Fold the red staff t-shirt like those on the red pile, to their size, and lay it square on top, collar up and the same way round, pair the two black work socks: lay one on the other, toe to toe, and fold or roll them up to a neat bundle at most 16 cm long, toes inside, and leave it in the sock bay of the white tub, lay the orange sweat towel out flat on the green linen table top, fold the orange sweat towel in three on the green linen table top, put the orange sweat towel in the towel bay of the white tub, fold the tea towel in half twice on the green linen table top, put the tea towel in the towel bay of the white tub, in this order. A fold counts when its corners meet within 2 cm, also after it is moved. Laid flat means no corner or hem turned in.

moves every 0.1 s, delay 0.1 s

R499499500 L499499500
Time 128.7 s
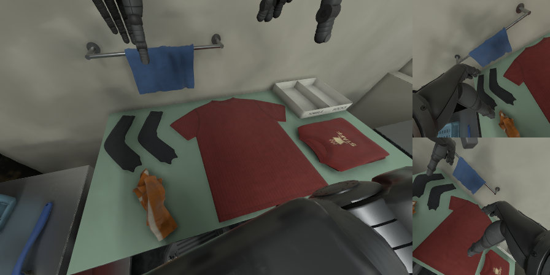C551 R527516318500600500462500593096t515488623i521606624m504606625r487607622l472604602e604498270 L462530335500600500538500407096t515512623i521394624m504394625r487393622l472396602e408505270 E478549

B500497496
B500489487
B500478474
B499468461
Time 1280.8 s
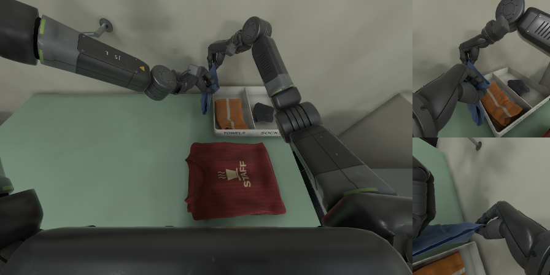C557 R503588400480596517424473560000t517538626i523551626m509551627r487547621l472549610e560579314 L502588363562577514485529405000t516458623i522444625m505448625r487451622l473449610e412514303 E500554

R508504500501500501500 L512502500e503511507
R510506501 L514504500499500498500e505514509
R511506501 L515505500499500498500e503515509
R510506500 L515506500499500498500e503515509
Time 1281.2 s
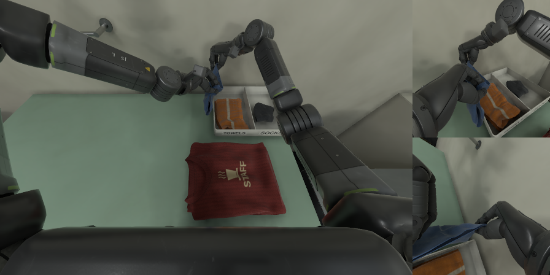C557 R506590400479596518424473560000t517538626i523551626m509551627r487547621l472549610e562581313 L506589363563576514486529405000t516458623i522444625m505448625r487451622l473449610e413518305 E500554

R508507499 L514506499e505516509
R506508499501500501500 L514506499500500498500
R506509499 L512507499500500498500
R506510499 L512509499499500498500e503518508
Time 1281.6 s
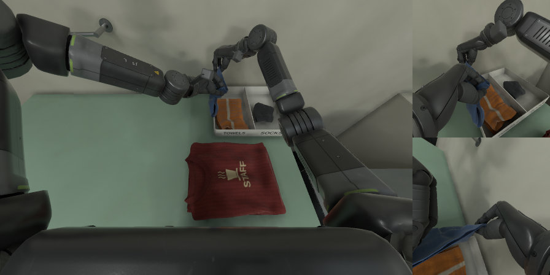C557 R509593400478596518425472559000t517538626i523551626m509551627r487547621l472549610e564583312 L512592363565575513487528405000t516458623i522444625m505448625r487451622l473449610e415524308 E500554

R505510499 L512509498499500498500e503520508
R504511499500500501500 L511511498e501524508
R503511499501500501500 L510512498500501498500e499526507
R503511500 L509513498r500501500e500527507
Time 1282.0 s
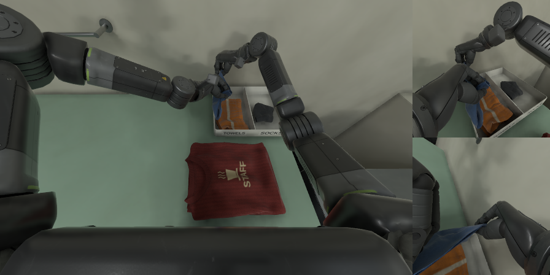C557 R511598400478596518425471559000t517538626i523551626m509551627r487547621l472549610e565586311 L516596364567573512488527405000t516458623i522444625m505448625r487451622l473449610e416531311 E500554

R502511500e500504499 L508513498500500498500e501525506
R502510500501500501500 L507513498e502523505
R501511499 L506515497e501522504
R501510499 L504514497e501520503
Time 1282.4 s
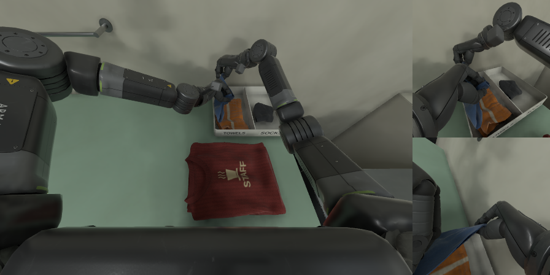C557 R512602400477595519425470559000t517538626i523551626m509551627r487547621l472549610e566588309 L519600364568572513488528405000t516458623i522444625m505448625r487452622l473449610e416540313 E500554

R500508499501500501500 L503512497e500519502
R500506500 L502510497499501500500e499514501
R500504500 L502507497
hold
